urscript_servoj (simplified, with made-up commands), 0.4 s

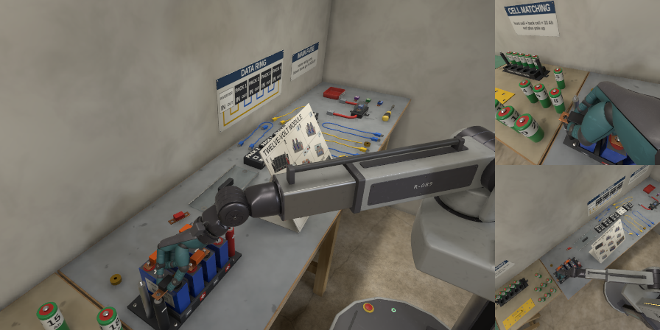R joints -45 86 140 3 -40 54, 569 584 149, -13 61 -78, 99 8 -11, 1, tips 15 33 122, 15 64 123, 7 33 70, -8 29 64, -17 31 56. Torso joints 698. Base. Camera 164 862 762, 46 -69 -55, -83 -55 0
servoj([-0.7886, 1.5082, 0.140, 0.0489, -0.6979, 0.9496])
rq_move(253)
set_thumb([0.015, 0.033, 0.122])
set_index([0.015, 0.064, 0.123])
set_middle([0.007, 0.033, 0.070])
set_ring([-0.008, 0.029, 0.064])
set_little([-0.017, 0.031, 0.056])
set_torso([0.698])
set_base([0.000, 0.000, 0.0000])

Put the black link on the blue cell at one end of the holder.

servoj([-0.7881, 1.5039, 0.141, 0.0457, -0.6921, 0.9481])
rq_move(255)
set_thumb([0.017, 0.043, 0.119])
set_index([0.016, 0.056, 0.121])
set_middle([0.007, 0.032, 0.070])
set_ring([-0.008, 0.029, 0.062])
set_little([-0.016, 0.031, 0.056])
